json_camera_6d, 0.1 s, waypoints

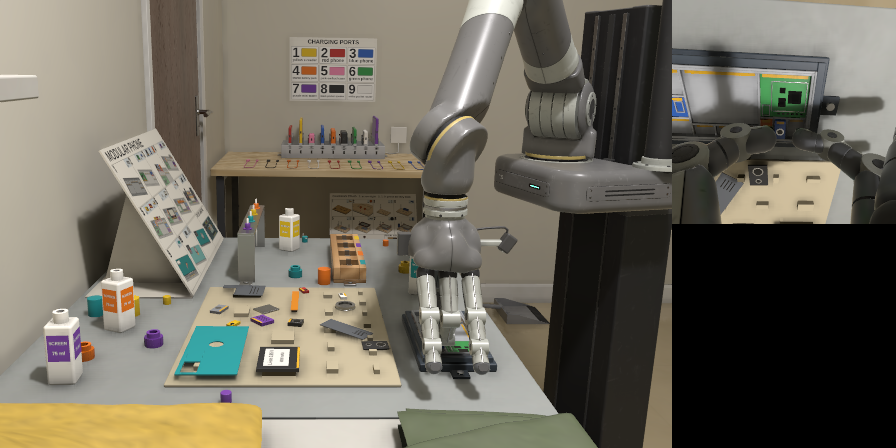R 148 161 963, -1 98 20, 3 20 -98, 15, tips 0 -20 158, 30 121 160, 0 18 160, -30 123 159. Camera 407, 2 -97 -23
{"arm": {"position": [0.148, 0.161, 0.963], "rotation": [0.999, 0.006, 0.036, 0.034, 0.203, -0.979], "gripper": 0.015, "thumb": [0.000, -0.020, 0.158], "index": [0.030, 0.121, 0.160], "middle": [0.000, 0.018, 0.160], "ring": [-0.030, 0.123, 0.159]}}

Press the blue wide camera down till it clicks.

{"arm": {"position": [0.147, 0.164, 0.948], "rotation": [0.999, 0.003, 0.047, 0.045, 0.206, -0.978], "gripper": 0.035, "thumb": [0.000, -0.031, 0.159], "index": [0.030, 0.124, 0.157], "middle": [0.000, 0.028, 0.160], "ring": [-0.030, 0.125, 0.156]}}
